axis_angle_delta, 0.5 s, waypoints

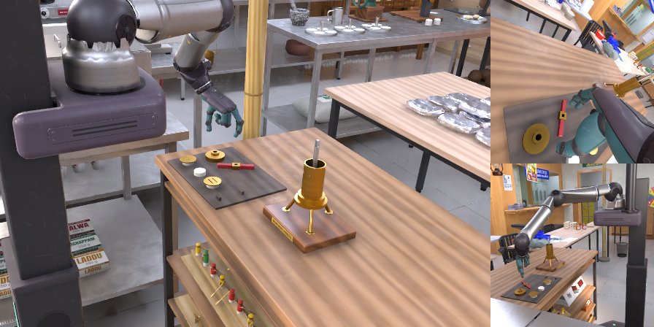R 509 391 123, 0 -1 -100, 69 -72 0, 73, tips 15 3 125, 24 90 126, 7 91 125, -10 41 66, -21 39 60. Base. Camera -172 -894 750, 46 77 -45, 87 -49 5

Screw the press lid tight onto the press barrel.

position: -0.4 3.7 -5.9; rotation: 0.01 -0.05 1.00 9.5; gripper: 7.3; thumb: 0.0 0.0 -0.1; index: 0.0 0.0 0.0; middle: 0.0 0.0 0.0; ring: 0.0 0.0 -0.1; little: 0.0 0.0 0.0
base: 0.0 0.0 0.0
